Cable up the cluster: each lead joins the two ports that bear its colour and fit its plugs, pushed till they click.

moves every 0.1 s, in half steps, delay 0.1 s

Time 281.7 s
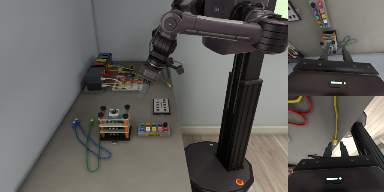C528 R532651589518591463590500543024e558546664 L493601440463593509474499403040e589540411

R506530483500522500500
R506534485500518500500
R504530485500510500500
R505522489500504500500
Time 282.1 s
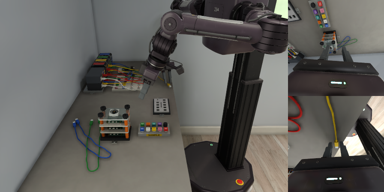C528 R533657586513591462595500532024e556548663 L493601440463593509474499403040e589540411

R504514496
R502506500
R502504500500500502475
hold
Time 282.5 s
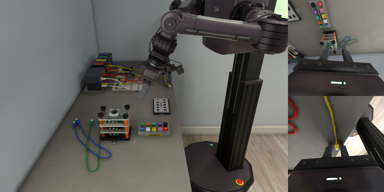C528 R533660585513591461595500531024e554550662 L493601440463593509474499403040e589540411

hold
hold
hold
hold
